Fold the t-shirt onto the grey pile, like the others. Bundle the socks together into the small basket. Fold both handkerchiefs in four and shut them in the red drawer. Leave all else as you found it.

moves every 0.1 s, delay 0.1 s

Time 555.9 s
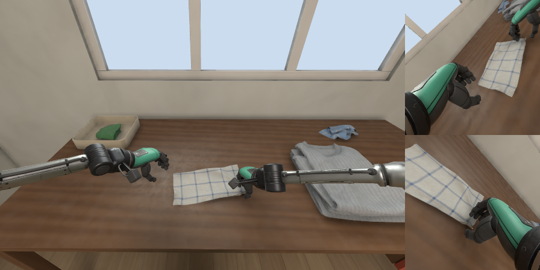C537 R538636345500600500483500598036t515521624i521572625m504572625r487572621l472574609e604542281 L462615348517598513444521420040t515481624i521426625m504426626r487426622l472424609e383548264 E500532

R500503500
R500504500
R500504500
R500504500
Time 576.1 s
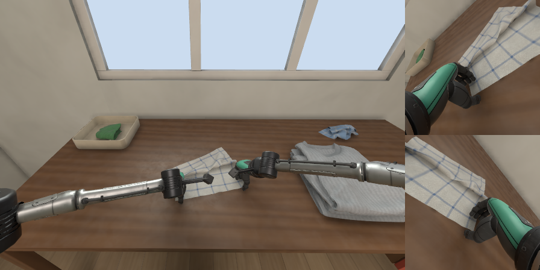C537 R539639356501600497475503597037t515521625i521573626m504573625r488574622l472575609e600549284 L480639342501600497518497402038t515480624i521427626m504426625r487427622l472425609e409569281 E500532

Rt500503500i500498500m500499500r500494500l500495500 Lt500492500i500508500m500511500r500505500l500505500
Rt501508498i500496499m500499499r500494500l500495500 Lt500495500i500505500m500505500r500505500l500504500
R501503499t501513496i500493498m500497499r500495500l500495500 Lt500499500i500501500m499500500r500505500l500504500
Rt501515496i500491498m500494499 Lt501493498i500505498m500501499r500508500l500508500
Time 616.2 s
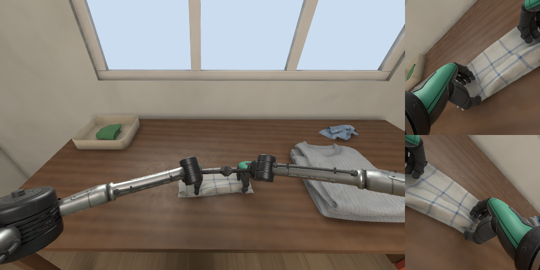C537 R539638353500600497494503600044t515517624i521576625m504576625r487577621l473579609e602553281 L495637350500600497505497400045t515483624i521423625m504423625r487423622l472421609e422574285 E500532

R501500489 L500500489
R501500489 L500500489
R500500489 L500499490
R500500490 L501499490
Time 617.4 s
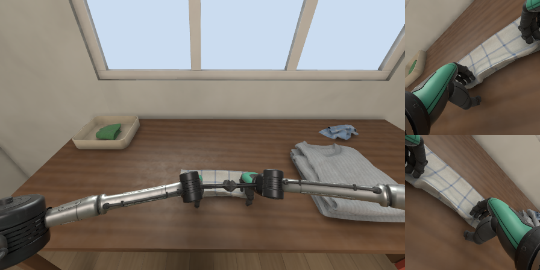C537 R540638339500600497494503600044t515517624i521576625m504576625r487577621l473579609e608553275 L496637337500600497505497400045t515483624i521423625m504423625r487423622l472421609e417575282 E500532

hold
hold
hold
R500496500500498500500 L497496500500502500500
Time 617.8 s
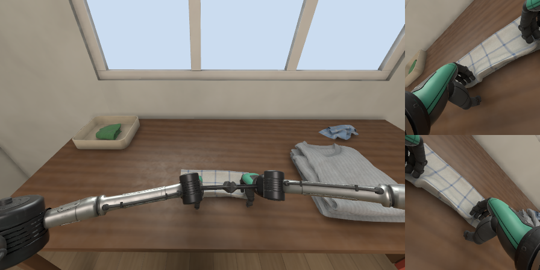C537 R540638339500600497494503600044t515517624i521576625m504576625r487577621l473579609e608552275 L496637336500600497505497400045t515483624i521423625m504423625r487423622l472421609e417575282 E500532

R501492501501496500500 L494492501500504500500
R503488502501494500500 L491488501501507499500
R503485502501491500500 L489486501501510499500
R503483502501490500500 L488484502501511500500
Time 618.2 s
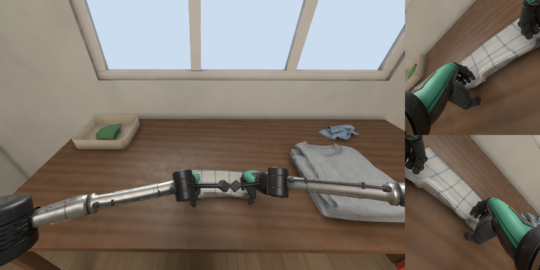C537 R540634339500600498487502599044t515517624i521576625m504576625r487577621l473579609e610551274 L493634337500600497497497400045t515483624i521423625m504423625r487423622l472421609e413573281 E500532

R503484501501490500500 L488484502501510500500
R504484502501490500500 L488485502501510500500
R503484502501491500500 L488485502501510500500
R502487502500493500500 L490487502501508499500
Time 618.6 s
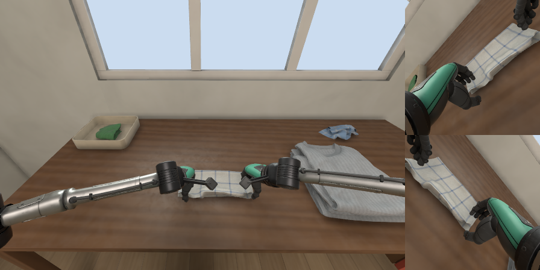C537 R542627340500600500472500596044t515517624i521576625m504576625r487577621l473579609e613547271 L487627338500600499482499402045t515483624i521423625m504423625r487423622l472421609e405569279 E500532

R502491501500494501500 L493491501501506499500
L496495500500503500500
R501498500 L499498500
hold
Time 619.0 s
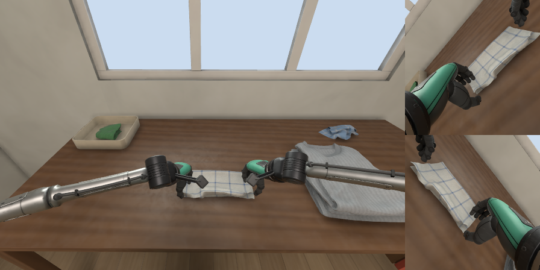C537 R543624341500600500466500594044t515517624i521576625m504576625r487577621l473579609e615545269 L485624338500600500475500403045t515483624i521423625m504423625r487423622l472421609e401566277 E500532

hold
hold
R502498498501501500500 L502500501500504500500t500501500i500499500m500499500r500499500l500499500
R506497496503502500500 L504500503500508500500
R510495494504503501500 L506499505500512500500e500494504
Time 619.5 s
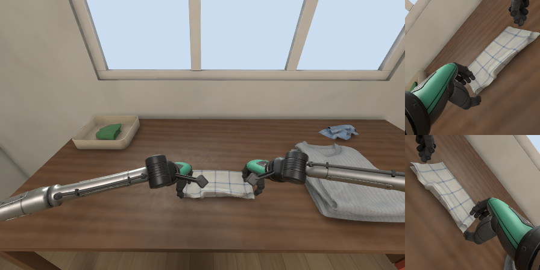C537 R543623341500600500467499594044t515517624i521576625m504576625r487577621l473579609e615545269 L485624338500600500472500404045t515483624i521423625m504423625r487422622l472420609e401566277 E500532

R513493493505503501500 L508500506500515500500e501493505
R514493492506504501500 L509500507500516500500e503494505
R513493492506504502500 L510499507500516500500e504495505
R512493492506504502500 L510499507500516500500e505495506
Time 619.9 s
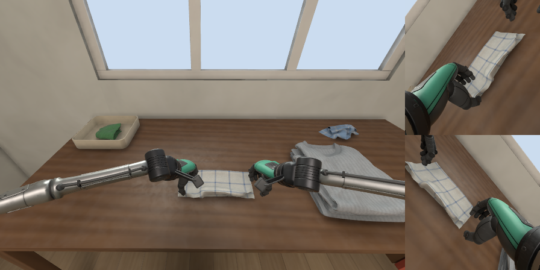C537 R548621338499600508471492595044t515517624i521576625m504576625r487577621l473579609e619545262 L488624341500600500453500412047t515484624i521422625m504422625r487422622l472420609e402563279 E500532

R512492493506504501500 L510500507500516500500e506495507
R512492493506504501500 L510500507500516499500
R512492493506504502500 L511500507500517499500
R511491493506504502500 L511499507500517500500
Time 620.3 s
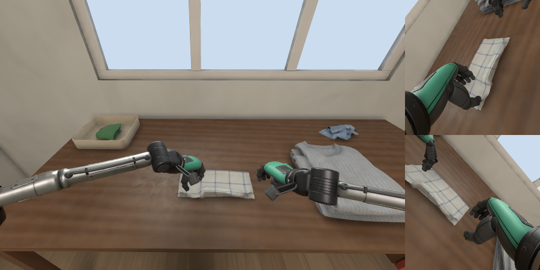C537 R553617335497598517477482596044t515517624i521576625m504576625r487577621l473579609e623544253 L493624344500600500433500426047t515484624i521422625m504422625r487422622l472420609e405561282 E500532

R511491493506504501500 L511499507501516500500
R511491494506504501500 L511500507500516500500
R510491494506504501500 L512501508500516500500
R509491494506504501500 L512502508500516500500
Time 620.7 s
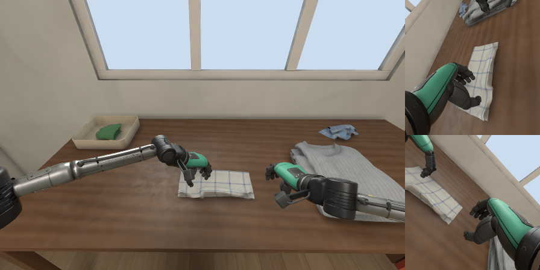C537 R558613333496596527484473595044t515517624i521576625m504576625r487577621l473579609e626544246 L498624347500600500417500444047t515484624i521422625m504422625r487422622l472420609e410560286 E500532

R509491494506504500500 L512503508500517500500
R509490494506504500500 L513504508500517501500
R509490494506505501500 L513505508500516501500
R508490495507505501500 L514506508500516500500
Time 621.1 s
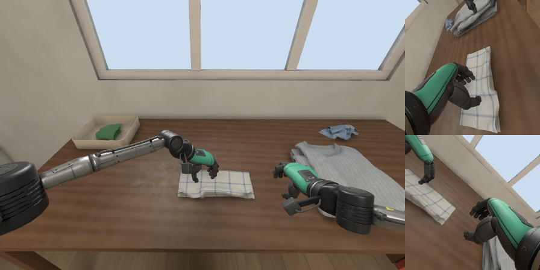C537 R562609331497593535490464593044t515517624i521576625m504576625r487577621l473579609e628543239 L503625351499600499406499467047t515484624i521422625m504422625r487422622l472420609e419562290 E500532

R508489495507504500500 L514506508501516500500
R508489495506504500500 L514507508501517501500
R507489495506504501500 L514506508500516501500
R506491496505503501500 L512505506500513500500
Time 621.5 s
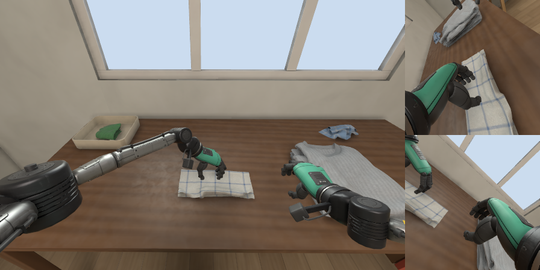C537 R565604329499590545496455589044t515517624i521576625m504576625r487577621l473579609e628542234 L509628354499600500400499491047t515484624i521422625m504422625r487422622l472420609e432564293 E500532

R504494497504502500500 L509504504501509500500
R502496499 L504502502501505500500
hold
hold
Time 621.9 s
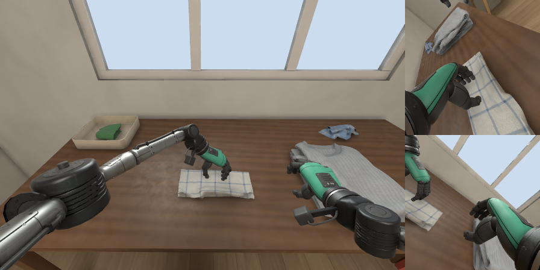C537 R567601328500587550500450587044t515517624i521576625m504576625r487577621l473579609e629541231 L513630356499600500400499505047t515484624i521422625m504422625r487422622l472420609e443564294 E500532

hold
L500500500
hold
L500501500
L500505500
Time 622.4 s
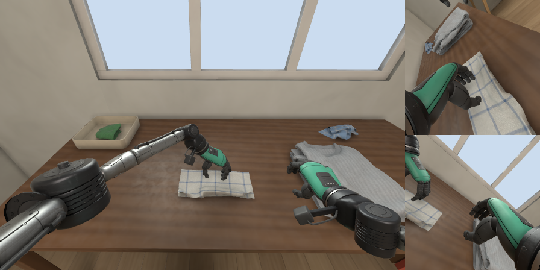C537 R567601328500587550499450587044t515517624i521576625m504576625r487577621l473579609e629541231 L513630356499600500400499505047t515484624i521422625m504422625r487422622l472420609e443564294 E500532

L500510500
L500513501
L499512501
L500507500
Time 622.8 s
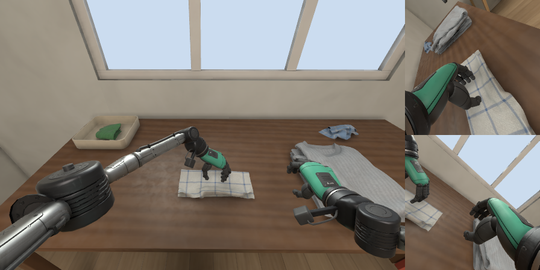C537 R567601328500587550499450587044t515517624i521576625m504576625r487577621l473579609e629541231 L513634356499600500400499505047t515484624i521422625m504422625r487422622l472420609e445566294 E500532

hold
hold
hold
L499501500
L499503500
